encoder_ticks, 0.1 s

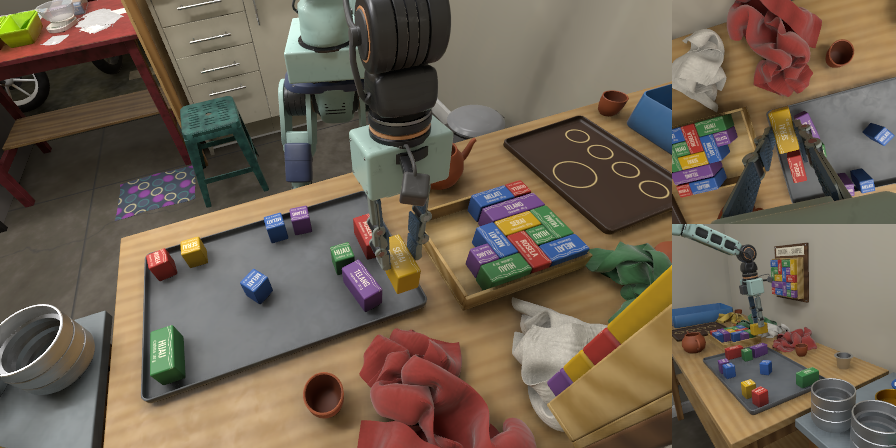R joints -4 48 10 65 -8 61 -5, 675 116 941, 11 3 -99, 33 -94 0, 34. Torso joints 336. Camera 982 67 1352, -65 -7 -75, -2 100 -8
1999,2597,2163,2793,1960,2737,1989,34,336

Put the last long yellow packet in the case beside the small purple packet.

1946,2598,2161,2796,1958,2733,2041,30,336
